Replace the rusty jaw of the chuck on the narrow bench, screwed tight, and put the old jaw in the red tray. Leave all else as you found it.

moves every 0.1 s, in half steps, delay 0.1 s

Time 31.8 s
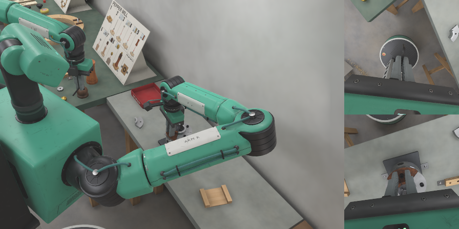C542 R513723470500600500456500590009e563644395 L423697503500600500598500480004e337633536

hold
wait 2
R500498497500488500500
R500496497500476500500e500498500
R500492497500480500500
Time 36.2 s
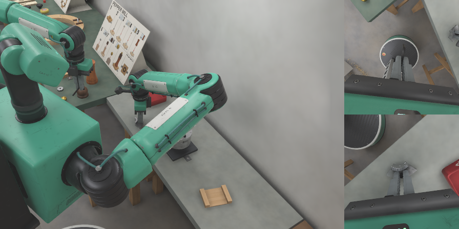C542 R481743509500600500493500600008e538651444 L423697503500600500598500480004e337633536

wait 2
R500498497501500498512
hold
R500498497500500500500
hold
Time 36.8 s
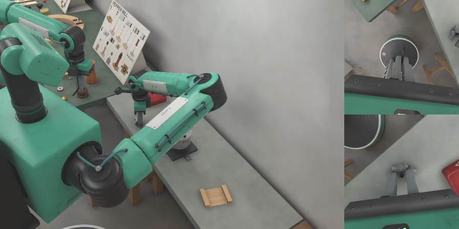C542 R481743508500600500493500600020e538651444 L423697503500600500598500480004e337633536

R502494497
R502488497
R502474494500504500500
R507460488500510500500e501470488
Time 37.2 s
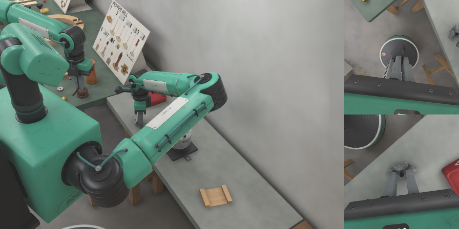C542 R481742508500600500493500600020e538650444 L423697503500600500598500480004e337633536

R518444476500520500526e513462472
R532430464500532500500e525454454
R545422446500546500500
R556418435500558500500
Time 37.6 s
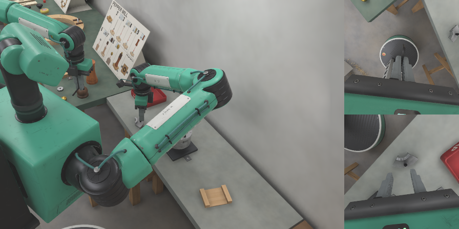C542 R485732504500600500507500600047e541642438 L423697503500600500598500480004e337633536

R565424426498564499500
R570434420497568500500
R572452417497566500500e539464394
R575470413500564500500e535472394 L501498498
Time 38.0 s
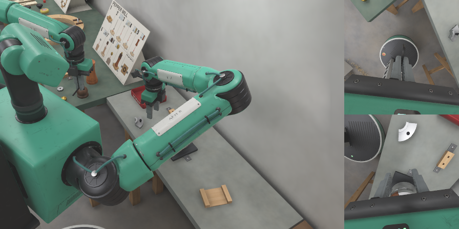C542 R497716490500600500549500587046e549631418 L423697503500600500598500480004e337633536

R569486421500558500500e530486403
R557500433497548500500e525500424
R541508455497532500500
R522510474498518499500
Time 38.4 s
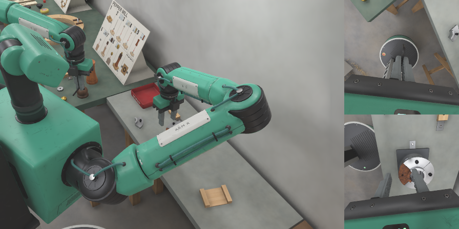C542 R511713474500600500580500560046e556628398 L423697503500600500598500480004e337633536

R510510487
hold
R500500497500500500500
hold
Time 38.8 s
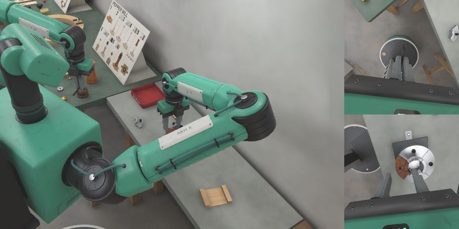C542 R515715471500600500585500553046e557629394 L423697503500600500598500480004e337633536

hold
R500504500
R500510500
R500520500
R501528498
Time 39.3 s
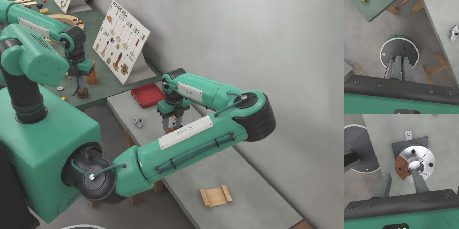C542 R515716471500600500585500553046e557629394 L423697503500600500598500480004e337633536

R501532498
R500532497
R498526499
R498516499
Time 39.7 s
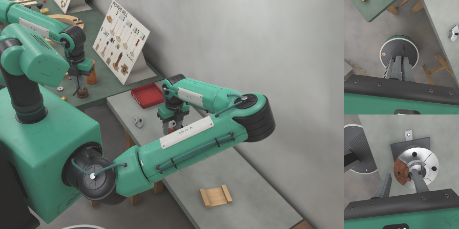C542 R515722471500600499585500553046e558632396 L423697503500600500598500480004e337633536

hold
R500500497
hold
R500498497500500500460
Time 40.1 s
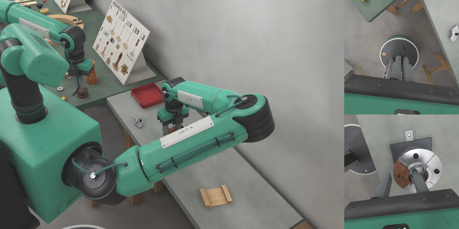C542 R515725471500600500585500553046e559633397 L423697503500600500598500480004e337633536

R500498497500500500460
R498498499500500500460
hold
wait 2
R500492497
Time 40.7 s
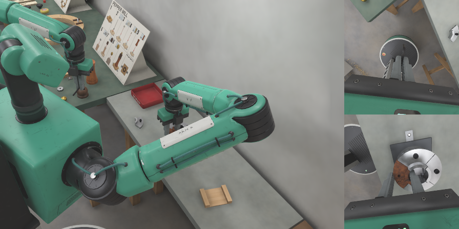C542 R515724471500600499585500553034e559633397 L423697503500600500598500480004e337633536

R500482497e497490498
R498468499e495482494
R498456503501498498500
R494450518501490498500
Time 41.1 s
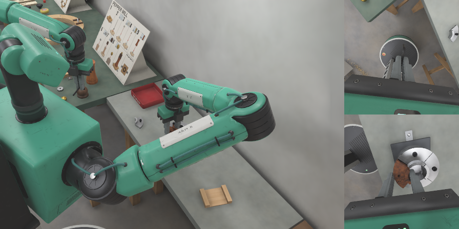C542 R515720471500600500584500553034e558631396 L423697503500600500598500480004e337633536

R487454538500480500500
R477466565500466500500
R470480587500454500500
R464496605502444501500e467516600
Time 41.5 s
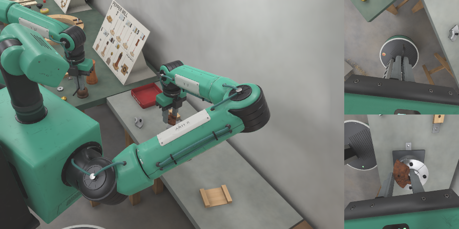C542 R512712481500600500573500568034e555629401 L423697503500600500598500480004e337633536

R461508613502438501500e460524607
R458518616503436500500
R460526615503436500500
R462532614503436500500
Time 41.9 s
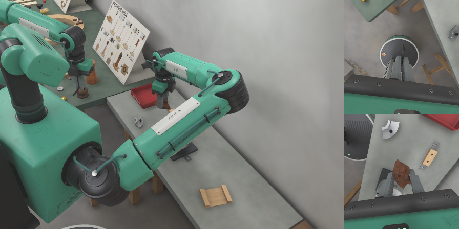C542 R504715505500600499537501593034e548634423 L423697503500600500598500480004e337633536

R464536615503436500500
R462538614503436500500e433560597
R462538614503436500500e423562593
R464538612503438500500e414566588
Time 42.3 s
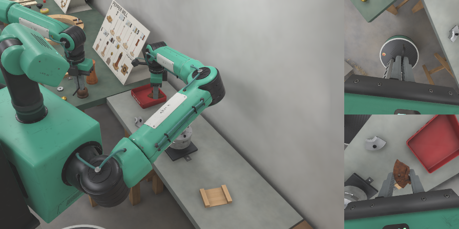C542 R496723530500600499492501600034e536645444 L423697503500600500598500480004e337633536

R467540605503440500500e409566579
R473538587504450501500
R479534564503462500500
R489526539503476500500
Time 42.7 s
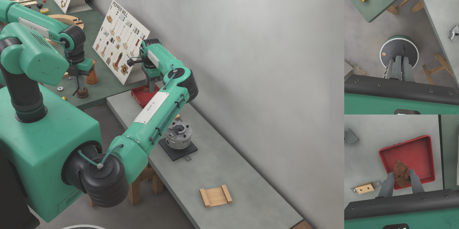C542 R489731550499600499454500589034e518658461 L423697503500600500598500480004e337633536

R496520519503488500500
R501510506503496500500
hold
hold
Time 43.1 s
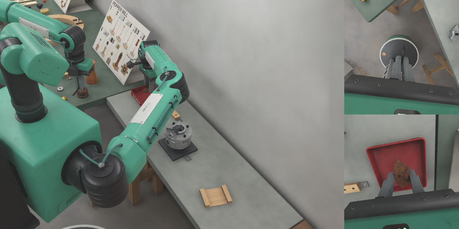C542 R488735555499600500447500585034e511664465 L423697503500600500598500480004e337633536

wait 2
R502496497
hold
R502496497
hold
R501496496
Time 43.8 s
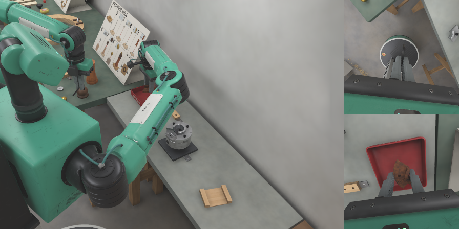C542 R488735555499600500447500585034e511664465 L423697503500600500598500480004e337633536

hold
R501498496
R501502496
R501510496
R500522497
R500530497
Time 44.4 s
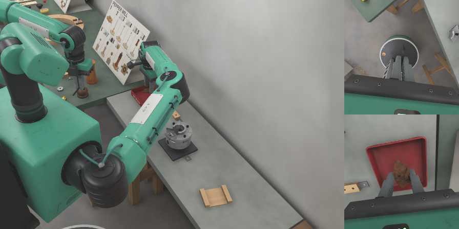C542 R488736554499600500447500585034e512664465 L423697503500600500598500480004e337633536

R498532496
R500528497
R500520497
R501512496
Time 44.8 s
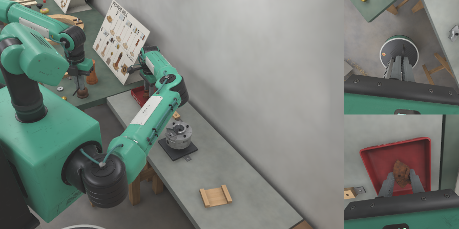C542 R488743555499600500447500585034e511668465 L423697503500600500598500480004e337633536

R501506496
hold
hold
R500502497
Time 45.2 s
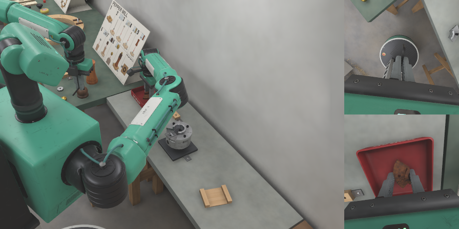C542 R488745554500600500447500585034e511669465 L423697503500600500598500480004e337633536

hold
hold
R500498497
hold
hold
hold
R500496497
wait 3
R501498496500500500512
